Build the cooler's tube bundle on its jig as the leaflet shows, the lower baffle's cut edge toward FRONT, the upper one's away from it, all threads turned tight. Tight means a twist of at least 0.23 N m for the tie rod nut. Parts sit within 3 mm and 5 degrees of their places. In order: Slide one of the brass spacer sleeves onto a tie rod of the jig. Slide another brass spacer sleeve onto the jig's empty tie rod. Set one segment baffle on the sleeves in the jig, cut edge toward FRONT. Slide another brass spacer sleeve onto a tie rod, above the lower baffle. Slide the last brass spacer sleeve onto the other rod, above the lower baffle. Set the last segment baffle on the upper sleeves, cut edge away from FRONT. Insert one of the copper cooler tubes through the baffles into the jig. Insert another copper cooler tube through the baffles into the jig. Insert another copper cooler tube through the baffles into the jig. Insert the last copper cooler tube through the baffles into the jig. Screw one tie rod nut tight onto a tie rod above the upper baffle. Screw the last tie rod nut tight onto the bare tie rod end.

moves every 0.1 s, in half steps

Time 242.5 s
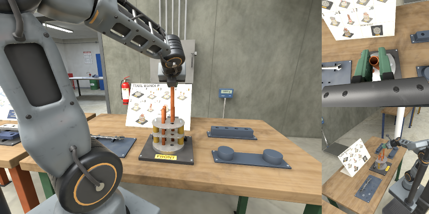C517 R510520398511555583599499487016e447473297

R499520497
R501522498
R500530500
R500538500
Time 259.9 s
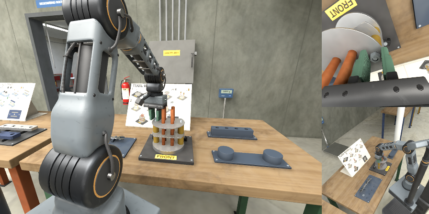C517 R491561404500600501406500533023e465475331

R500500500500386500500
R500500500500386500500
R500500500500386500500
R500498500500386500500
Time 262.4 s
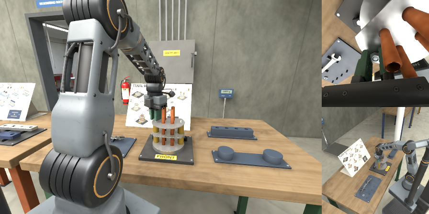C517 R491561404501600500570500429016e465475331

R498500499500610500500
R498500499500614500500
R498500499500616500500
R498500499500616500500
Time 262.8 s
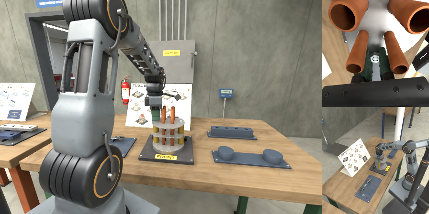C517 R491561404500600500496500400016e465475331

R498500499500616500500
R498500499500616500500
R499500502500616500500
R499500502500614500500
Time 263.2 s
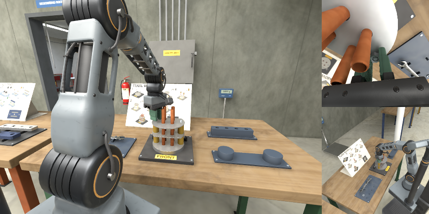C517 R491561403500600500423500436016e465475331

R499500502500616500500
R499500502500616500500
R499500502500616500500
R499500502501614498500
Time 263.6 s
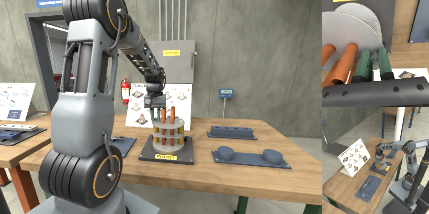C517 R491561403500600500401500515016e465475331

R499500502501616498500
R499500502500614500500
R499500502500614500500
R499500502500614500500
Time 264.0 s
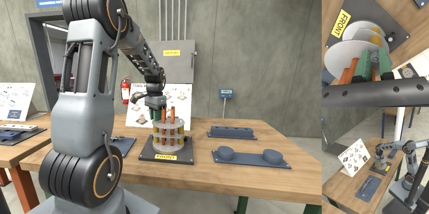C517 R491561403500600500445500583016e465475331

R500500500500616500500
R500500500501616498500
R502500501501614498500
R500500500500614500500
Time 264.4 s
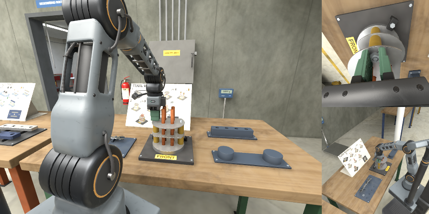C517 R491561404500600501525499597016e465475331

R500500500500614500500
R500500500500614500500
R500500500500614500500
R500500500500614500500
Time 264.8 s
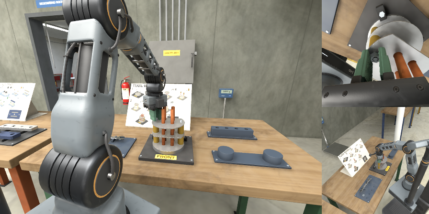C517 R491561404500600501589500546016e465475331

R500500500501604498500
R500500500501586498510
R500500500500552500507
hold
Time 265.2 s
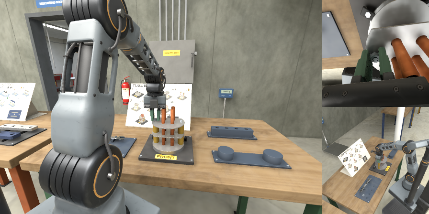C517 R491561404500600501599500487016e465475331

hold
R500498500500500500500
hold
hold
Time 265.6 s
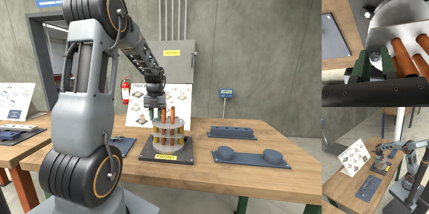C517 R491561404500600501599500486023e465475331

hold
R500500500500454500500
R500500500500408500500
R500500500500388500500
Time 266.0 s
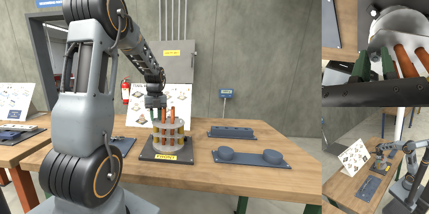C517 R491561404500600501596499528023e465475331

R500500500500386500500
R501500498500386500500
R501500498500388500500
R500500500500388500500
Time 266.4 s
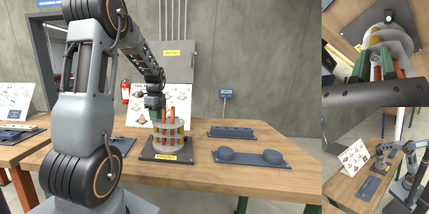C517 R491561403501600501545499589023e465475330

R500500500500388500500
R500500500500388500500
R500500500500388500500
R500500500500386500500
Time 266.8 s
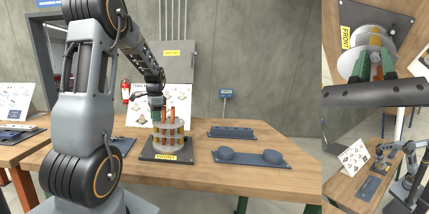C517 R491561404501600501465499594023e465475330

R500500500500386500500
R500500500500388500500
R500500500498388499500
R500500500498386499500
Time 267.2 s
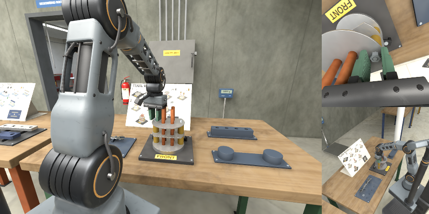C517 R491561404501600501408500538023e465475330

R500500500500386500500
R500500500499388502500
R500500500500388500500
R500500500500388500500
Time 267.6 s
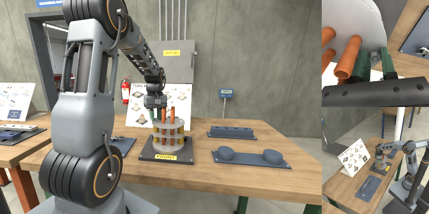C517 R491561404500600501409501458023e465475331

R500500500500386500500
R500500500500388500500
R500500500500388500500
R500500500500388500500
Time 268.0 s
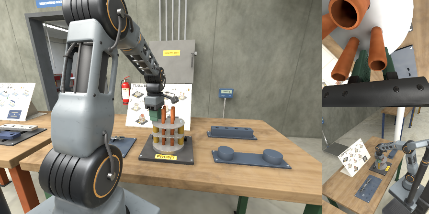C517 R491561404500600501470501405023e465475331

R500500500500390500500
R500500500500408500500
R500500500500430500500
R500500500500454500500
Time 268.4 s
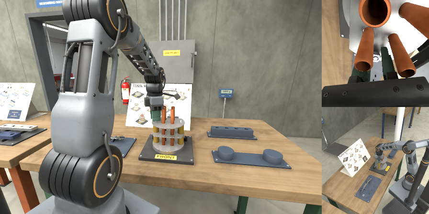C517 R491561404500600500530500405023e465475331

R502500501500472500500
hold
hold
R500500500500500500500
R500500500500500500477
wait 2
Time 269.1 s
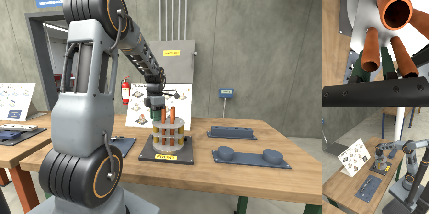C517 R491561404500600500538500408023e465475331

hold
hold
hold
R500500500500524500500
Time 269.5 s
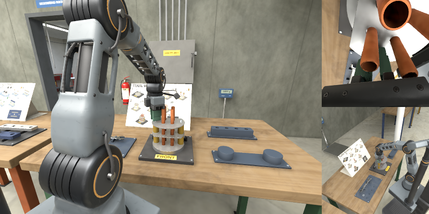C517 R491561404500600500538500407016e465475331

R500500500500570500500
R500500500500602500500
R500500500500612500500
R500500500500614500500
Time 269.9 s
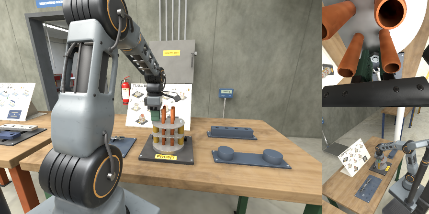C517 R491561403500600500476500403016e465475331

R500500500500614500500
R500500500500614500500
R500500500500614500500
R500500500500614500500
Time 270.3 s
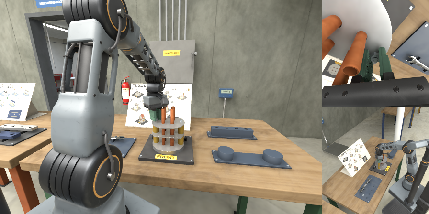C517 R491561403500600501412500453016e465475331

R499500502500614500500
R499500502500614500500
R499500502500614500500
R500500500500614500500
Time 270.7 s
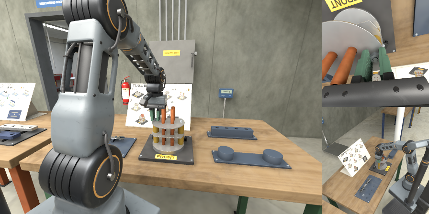C517 R491561403500600501406500534016e465475331

R500500500500616500500
R500500500500614500500
R500500500500614500500
R500500500500614500500
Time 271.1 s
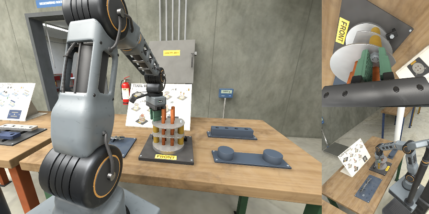C517 R491561403500600501463499593016e465475331

R500500500500614500500
R500500500500614500500
R500500500500614500500
R500500500500614500500
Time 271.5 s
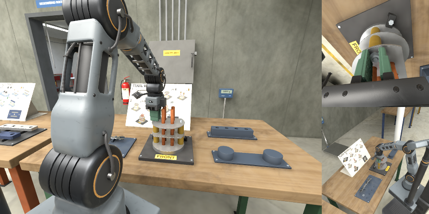C517 R491562404500600501543499590016e465475331

R500500500500614500500
R500500500500616500500
R500500500500614500500
R500500500500604500500
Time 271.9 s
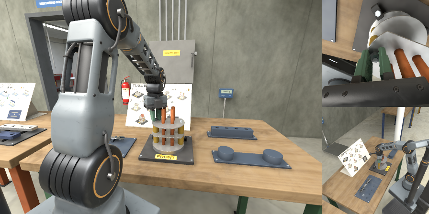C517 R491562404500600501596499528016e465475331

R500500500500582500500
R500500500500554500510
R500500500498526499507
hold
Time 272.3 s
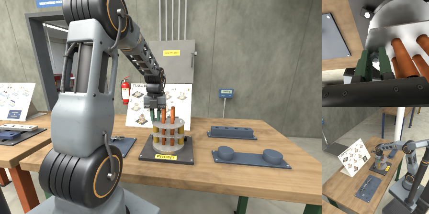C517 R491562404501600501599500486016e465475331

R500500500500500500500
hold
hold
hold
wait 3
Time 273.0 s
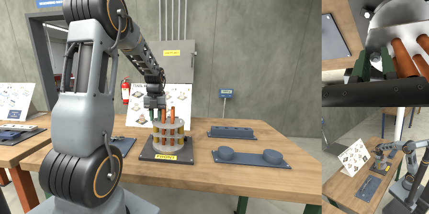C517 R491562404501600501599500486023e465475331

R500500500500454500500
R500500500500408500500
R500500500500388500500
R500498500500388500500
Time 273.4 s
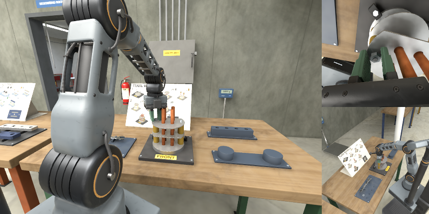C517 R491562404501600501593499538023e465475331

R500498500500388500500
R500500500500388500500
R500500500500388500500
R500500500500388500500
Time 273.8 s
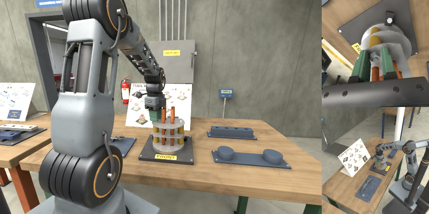C517 R491561404501600501536499593023e465475331

R500500500500388500500
R500500500500386500500
R500500500498388499500
R500500500498388499500
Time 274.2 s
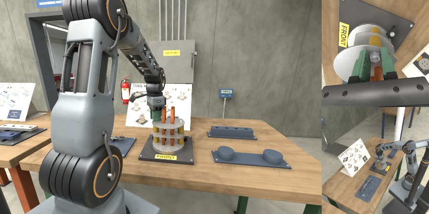C517 R491561404501600501456499590023e465475331

R500500500500388500500
R501500498499388502500
R501500498500388500500
R500500500500388500500
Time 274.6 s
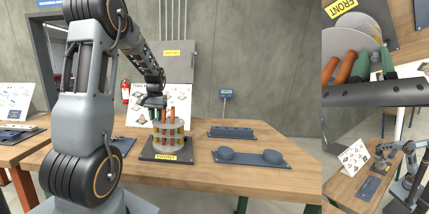C517 R491562403500600501404500529023e465475331

R500500500500386500500
R500500500500388500500
R500500500500388500500
R500500500500386500500
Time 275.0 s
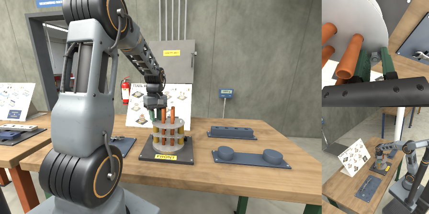C517 R491562403500600501414501449023e465475331

R500500500500388500500
R502500501500388500500
R500500500500388500500
R500500500500390500500
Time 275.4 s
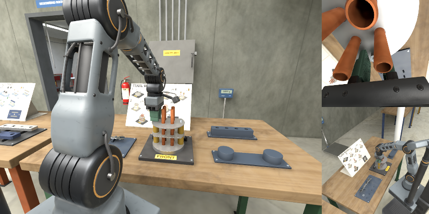C517 R491562404500600501479501402023e465475331

R500500500500408500500
R500500500500430500500
R500500500500454500500
R500500500500474500500
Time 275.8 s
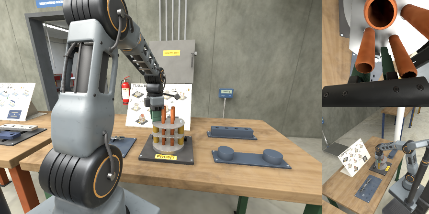C517 R491562404500600500532500405023e465475331

R500500500500488500500
hold
hold
R500500500500500500477
hold
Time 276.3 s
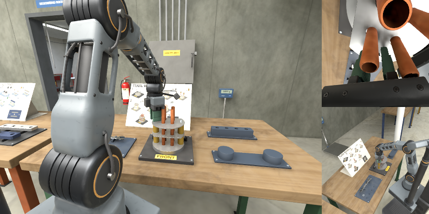C517 R491562404500600500537500407023e465475331

hold
hold
hold
hold
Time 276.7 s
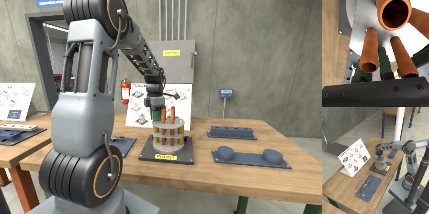C517 R491562403500600500537500407016e465475331

R500498500500508500500
R500500500500546500500
R500500500500588500500
R500500500500610500500
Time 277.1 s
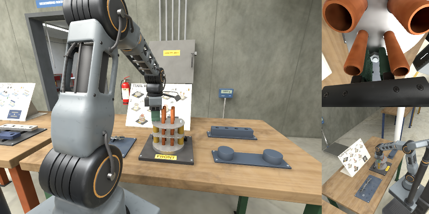C517 R491562404500600500495500400016e465475331

R500500500501614498500
R500500500500614500500
R500500500500614500500
R500500500500614500500
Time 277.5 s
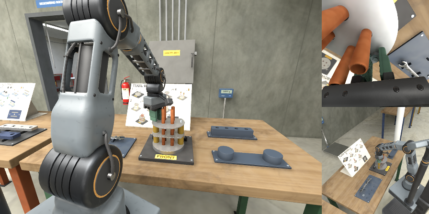C517 R491562404500600501423501436016e465475331

R500500500500614500500
R500500500500614500500
R500500500500614500500
R500500500500614500500
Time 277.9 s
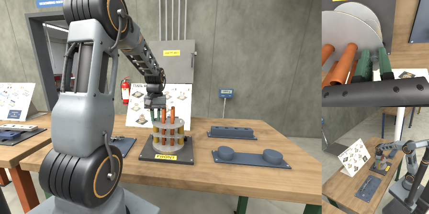C517 R491562404500600501401500514016e465475331

R500500500500614500500
R500500500500614500500
R500500500500616500500
R500500500500614500500
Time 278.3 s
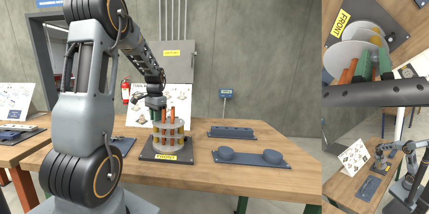C517 R491562404500600501444500583016e465475331

R500500500500614500500
R500500500500614500500
R500500500500614500500
R500500500500614500500
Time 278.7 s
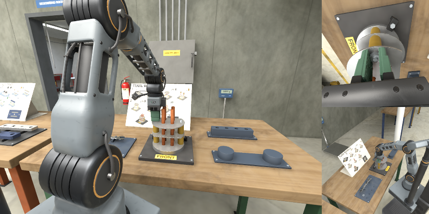C517 R491562403500600501524499597016e465475331

R500500500500616500500
R500500500500616500500
R500500500500614500500
R500500500500614500500
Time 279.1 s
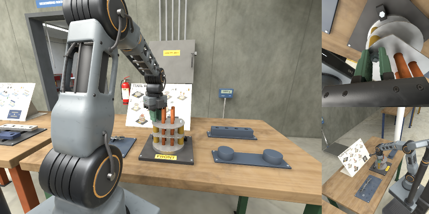C517 R491562403500600501588499547016e465475331

R500500500500610500500
R500500500500592500500
R500500500500570500510
R500500500500538500507
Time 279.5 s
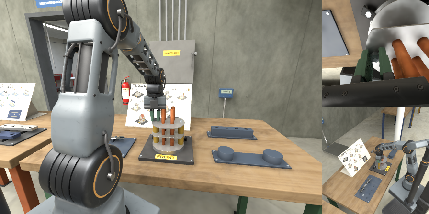C517 R491562403500600501599500488017e465475331

R500500500500514500500
R500500500500502500500
hold
hold
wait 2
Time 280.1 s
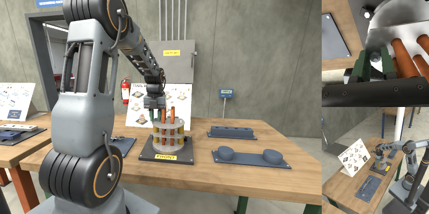C517 R491562403500600501599500486023e465475331

R500500500500454500500
R500498500500408500500
R500498500500388500500
R500500500500386500500
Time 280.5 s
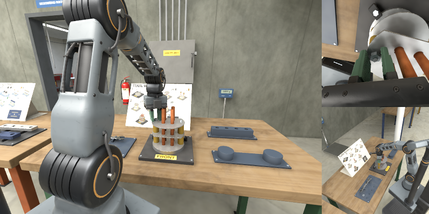C517 R491562404501600501592499538023e465475331

R500500500500388500500
R500500500500386500500
R500500500500388500500
R500500500500388500500
